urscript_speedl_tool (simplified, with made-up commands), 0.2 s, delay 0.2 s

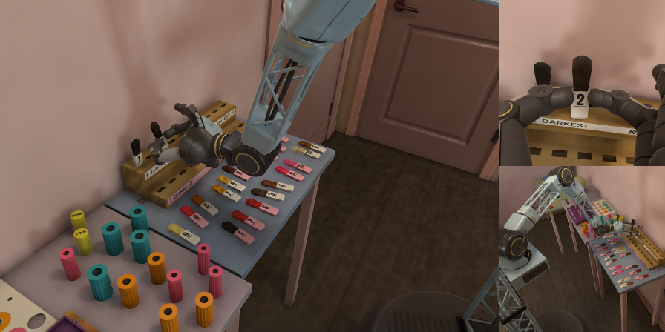R -190 524 799, -82 25 51, 49 -14 86, 15, tips 0 -21 158, 30 96 176, 0 17 160, -30 95 176. Camera 1464, 3 60 80, 100 -5 0

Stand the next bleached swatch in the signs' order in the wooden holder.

speedl(in_tool([-0.001, -0.020, 0.036, -0.01, 0.49, 0.09]), a=5)
rq_move(254)
set_thumb([0.000, 0.000, 0.000])
set_index([0.000, 0.000, 0.000])
set_middle([0.000, 0.000, 0.000])
set_ring([0.000, 0.000, 0.000])
